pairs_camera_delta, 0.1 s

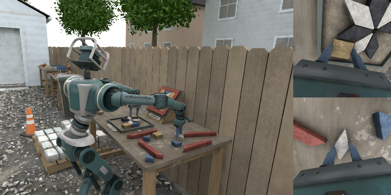R 238 271 1447, -2 97 22, -55 18 -82, 40. L -118 160 1794, -11 98 17, -84 0 -55, 58. Base. Camera 623, 3 -97 -23

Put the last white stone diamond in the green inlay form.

R: position x=+0 y=-1 z=+0 rotation rx=+0.4 ry=+0.1 rz=-0.3 grip=-40 | L: position x=+0 y=+2 z=+0 rotation rx=-0.2 ry=+0.0 rz=+0.3 grip=-10 | base forward=+0 left=+0 turn_left=+0.0
